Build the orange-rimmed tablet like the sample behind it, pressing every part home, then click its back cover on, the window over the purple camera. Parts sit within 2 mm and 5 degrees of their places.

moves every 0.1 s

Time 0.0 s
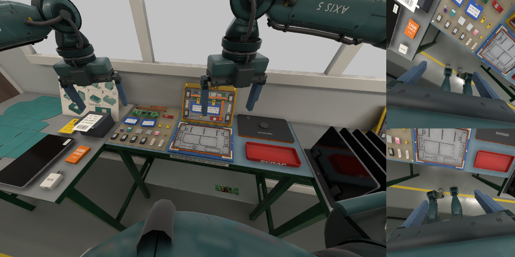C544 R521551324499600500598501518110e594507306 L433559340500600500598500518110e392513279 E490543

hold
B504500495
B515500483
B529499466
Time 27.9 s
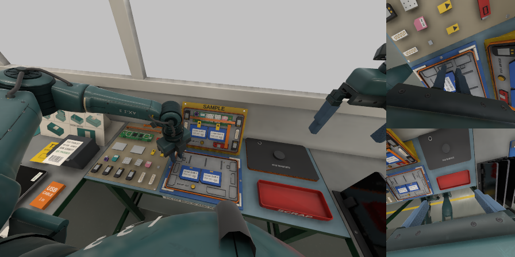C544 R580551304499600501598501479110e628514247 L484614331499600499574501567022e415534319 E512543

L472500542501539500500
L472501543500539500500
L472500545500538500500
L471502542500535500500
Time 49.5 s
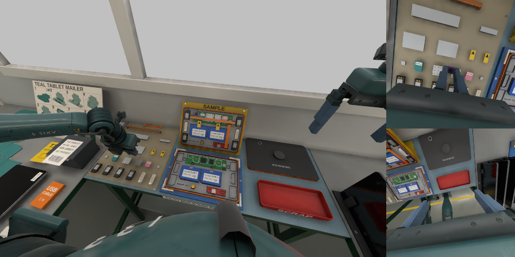C544 R580551304499600501598501479110e628515247 L442614338505597522598500478015e378537286 E512543

L555500501493500502500e538494553
L556500501492499502500e542498549
L556500502492499501500e546496545
L556500502493500501500e547497539
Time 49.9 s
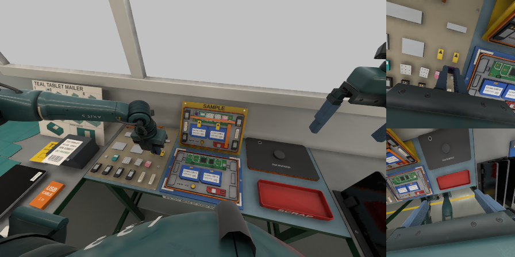C544 R580550304499600501598501479110e627514247 L462614338502599512598500480015e396534307 E512543

L556500501494500501500
L555501501494500501500
L551501501495500501500
L544503501496500500500
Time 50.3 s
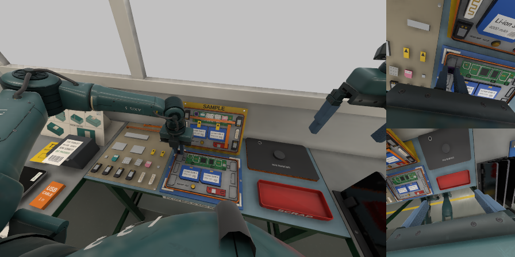C544 R580551304499600501598501479110e628514247 L485614339500600503598501480015e417535319 E512543

L534505501497500500500
L523506501
L512507500499500500500
L505506500
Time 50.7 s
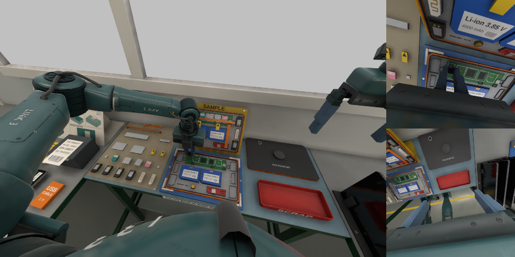C544 R580551304499600501598501479110e628514247 L496617339500600500598500480015e427538323 E512543

L501504501
hold
hold
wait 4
L500503499
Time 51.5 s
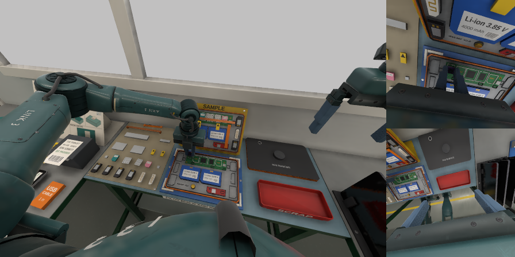C544 R580551304499600501598501479110e628514247 L496618340500600500598500480015e428538323 E512543

L500506499500501500500
L500506499
L500504500
L500505500
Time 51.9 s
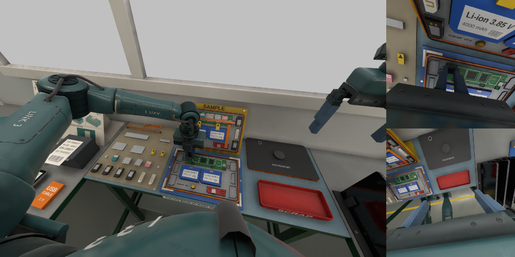C544 R580551304499600501598501479110e628514247 L496620339500600500598500479015e428540323 E512543

L500506500
hold
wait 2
L500501500
L500500500500500500510
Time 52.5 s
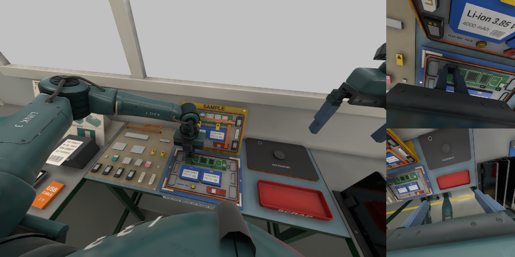C544 R580551304499600501598501479110e628514247 L496621339500600500598500479015e428540323 E512543

L500499500500500500503
hold
L499494500500498500500
L497489499500496500500
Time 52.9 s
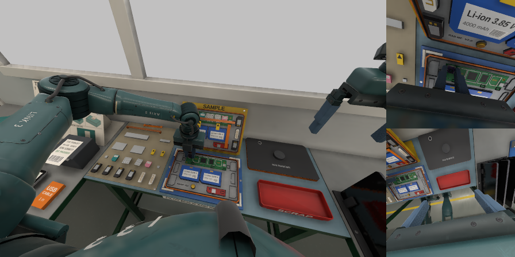C544 R580551304499600501598501479110e628514247 L496620339500600500598500480018e428540323 E512543

L490486494500489500500
L482488487500480500530e482489496
L476492483500472500500
L474495481500467500500
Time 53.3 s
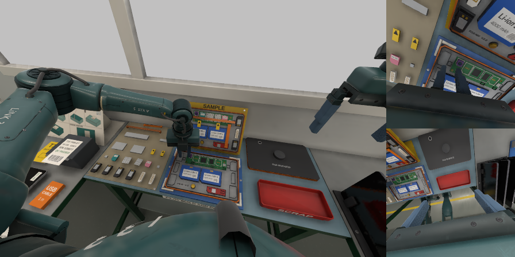C544 R580550304499600501598501479110e627514247 L490615335500600501600500506027e420535321 E512543

L473497481500465500500
L474499482499465500500
L475500482499465500500
L476501482499465500500
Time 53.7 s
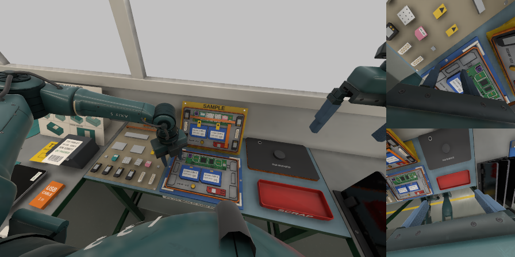C544 R580550304499600501598501479110e628514247 L480614328500600500587500548048e409535316 E512543

L475501482500465500500
L475502482500465501500
L475503482500467501500e477501484
L476504483500470500500e479501483
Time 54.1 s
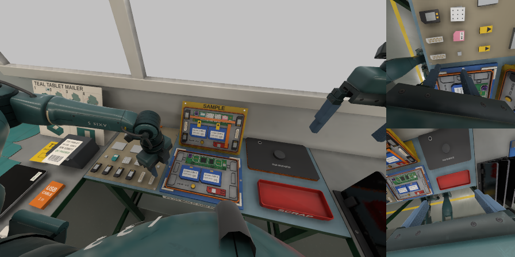C544 R580550304499600501598501479110e628514247 L468615319499600500548501588048e398536309 E512543

L480504486500477500500e480502484
L484506489499483500500e487503488
L491508494500489500500
L496508497500494500500
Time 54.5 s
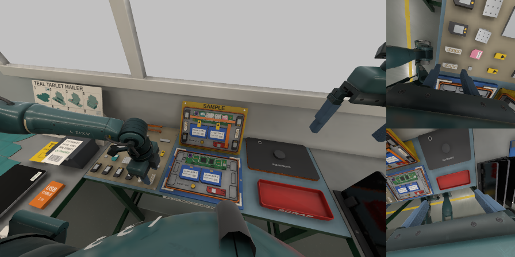C544 R580550304499600501598501479110e628514247 L462617314499600500523500597048e392537304 E512543

hold
L499502500
hold
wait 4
L501504500
